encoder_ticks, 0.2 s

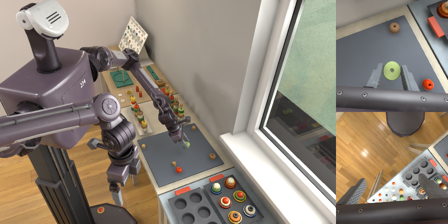R joints -24 136 44 125 -70 38 160, 388 -213 478, 0 0 -100, 0 100 0, 110. L joints 8 65 -46 102 -22 -40 -86, 462 340 105, 50 9 -86, 18 -98 0, 37. Torso joints 932. Base. Camera 636 -639 1166, -21 73 -65, 96 27 0
1769,3599,2544,3474,1255,2478,3866,110,2140,2782,1524,3213,1798,1592,1066,37,932,0,0,2048

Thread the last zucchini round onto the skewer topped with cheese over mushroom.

1768,3600,2544,3473,1255,2477,3865,110,2057,2888,1527,3306,1856,1577,1152,32,932,0,0,2048
